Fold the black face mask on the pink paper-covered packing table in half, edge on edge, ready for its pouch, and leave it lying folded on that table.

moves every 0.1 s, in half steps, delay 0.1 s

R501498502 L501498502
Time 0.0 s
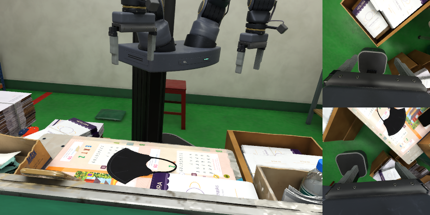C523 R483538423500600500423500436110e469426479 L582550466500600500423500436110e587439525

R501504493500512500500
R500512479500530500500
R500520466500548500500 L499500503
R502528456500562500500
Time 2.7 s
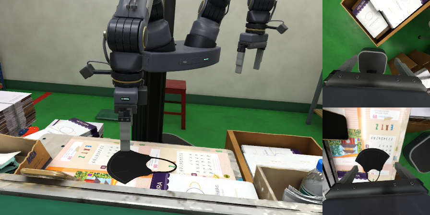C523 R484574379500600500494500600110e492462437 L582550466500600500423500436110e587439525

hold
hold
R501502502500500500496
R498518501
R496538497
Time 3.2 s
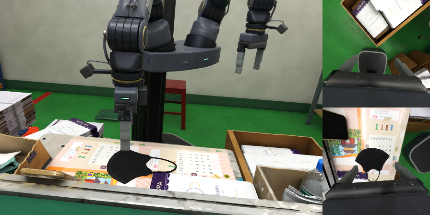C523 R484574379500600500494500600110e492463437 L582550466500600500423500436110e587439525

R493558495
R493566495498500501500
R497558499
R500542500
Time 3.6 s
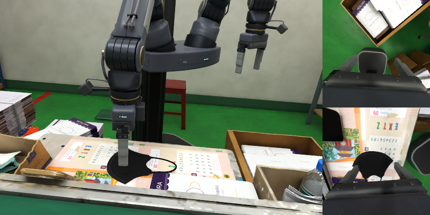C523 R482587378500600500494500600106e492473433 L582550466500600500423500436110e587439525

R501522502
R499510503
hold
R500506504
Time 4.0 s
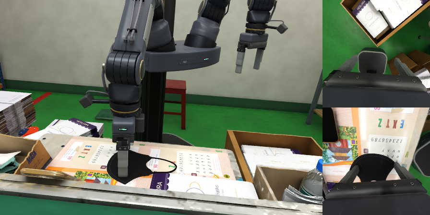C523 R483590378500600500494500600106e491475432 L582550466500600500423500436110e587439525

R500504504
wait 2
R498504505500502500490
R498504505500502500490
R498502505500502500490
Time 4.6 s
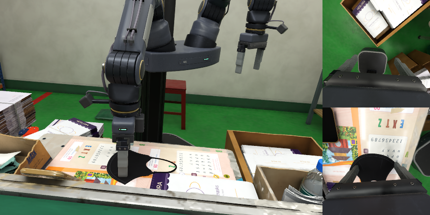C523 R482590378500600500495500600106e491475432 L582550466500600500423500436110e587439525

hold
R498500505
R498500505500500500490
R500498504500500500490
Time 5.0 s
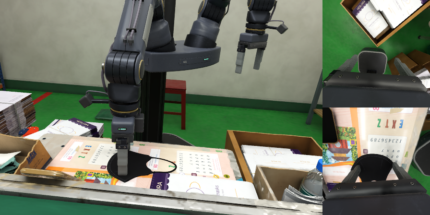C523 R482590378500600500495500600086e491475432 L582550466500600500423500436110e587439525

R500496504500500500490
R499496503500500500490
R499494503500500500490
R499492503500500500490
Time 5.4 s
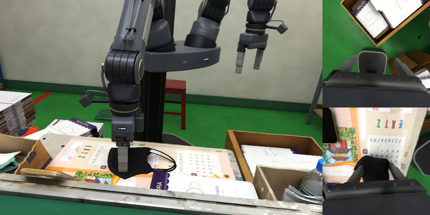C523 R482590378500600500495500600066e491475432 L582550466500600500423500436110e587439525

R499490503500500500490
R501490502500500500490
R501488502498500501490
R501484502498500501490
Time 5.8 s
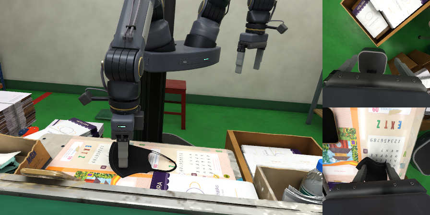C523 R482588378500600500495500600046e491473433 L582550466500600500423500436110e587439525

R501482502500500500490
R501482502500500500490
R499484503500500500490
R500484504500500500490
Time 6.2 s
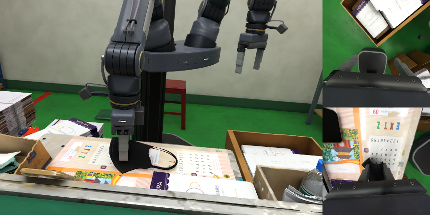C523 R482585378500600500495500600026e491471434 L582550466500600500423500436110e587439525

R499484503500500500490
R501486502500500500490
R501490502500500500492
R501496502500500500492
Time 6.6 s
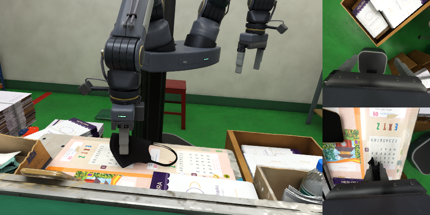C523 R482583378500600500495500600009e491469434 L582550466500600500423500436110e587439525

R499500503500500500521
R499504503
R501504502500500500540
R499500498500500500540
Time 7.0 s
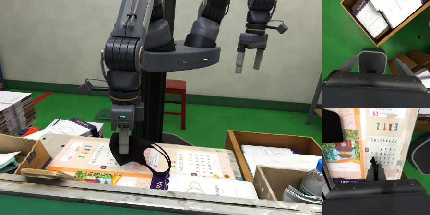C523 R482584378500600500495500600016e491470434 L582550466500600500423500436110e587439525

R500496496500500500540
R499492494500500500540
R500490491500500500540
R497488490498500501540
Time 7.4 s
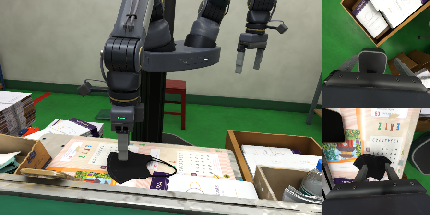C523 R482583376500600500495500600068e491471434 L582550466500600500423500436110e587439525

R494486489498500501540
R494484492500500500528
R493486495
R495490498
